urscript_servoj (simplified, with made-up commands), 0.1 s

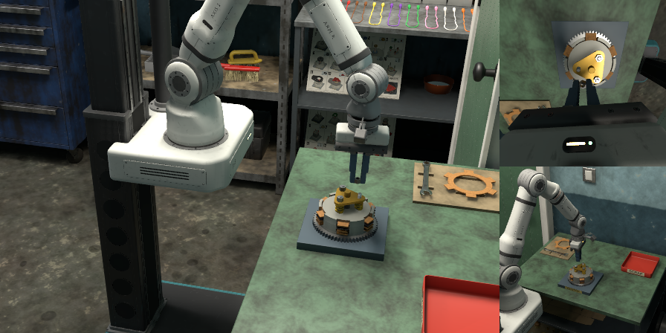R joints 18 23 120 0 37 -114, 483 -142 135, -1 0 -100, -99 -10 1, 12. Torso joints 509. Base. Camera 555 -1464 890, -20 85 -49, 97 24 1
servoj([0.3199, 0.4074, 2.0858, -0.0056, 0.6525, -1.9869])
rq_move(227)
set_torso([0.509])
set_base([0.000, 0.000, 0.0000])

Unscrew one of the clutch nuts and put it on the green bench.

servoj([0.2130, 0.3394, 2.1966, 0.0002, 0.6116, -1.4747])
rq_move(255)
set_base([0.000, 0.000, -0.0001])
